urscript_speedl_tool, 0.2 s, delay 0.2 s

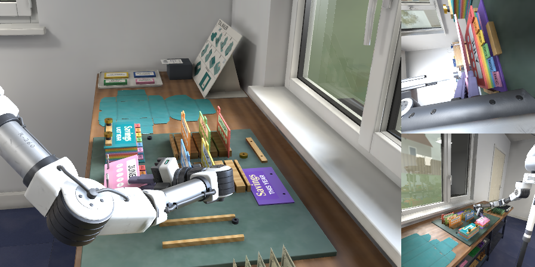R -152 557 961, -91 23 34, 26 96 5, 4. Base. Camera 627, 1 40 92, 100 -2 0

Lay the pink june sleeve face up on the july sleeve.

speedl(in_tool([0.005, -0.002, -0.011, 0.00, 0.00, 0.00]), a=5)
rq_move(198)
set_base([0.000, 0.000, 0.00])
